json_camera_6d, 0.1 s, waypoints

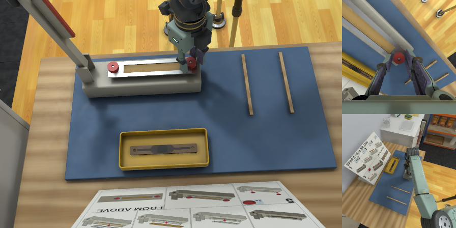R 47 -129 798, 6 41 91, 72 -65 24, 34. Camera 1580, -6 -41 -91
{"arm": {"position": [0.047, -0.129, 0.798], "rotation": [-0.690, -0.642, 0.335, 0.721, -0.648, 0.244], "gripper": 0.034}}

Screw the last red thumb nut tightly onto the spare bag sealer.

{"arm": {"position": [0.046, -0.129, 0.798], "rotation": [-0.960, -0.229, 0.163, 0.276, -0.882, 0.382], "gripper": 0.034}}
